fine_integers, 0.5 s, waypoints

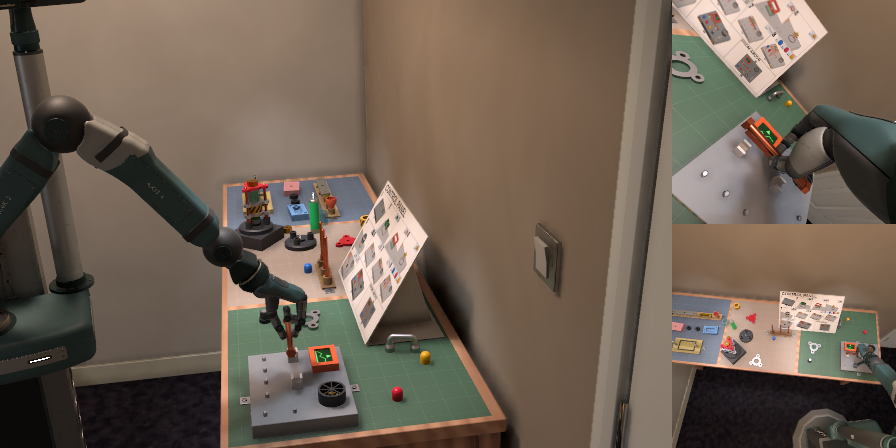R 156 572 120, 5 0 -100, 12 99 1, 1, tips 17 35 125, 16 57 125, 7 45 63. Base. Camera 1433 242 867, -88 30 -36, 34 94 -4
15562,57199,12042,1869,30847,71,135,1704,3509,12453,1627,5747,12509,686,4540,6339,0,0,0

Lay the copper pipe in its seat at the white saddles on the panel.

14863,56864,10511,1823,30943,-6,0,1801,4256,12248,1724,5067,12241,678,4541,6327,2,0,2
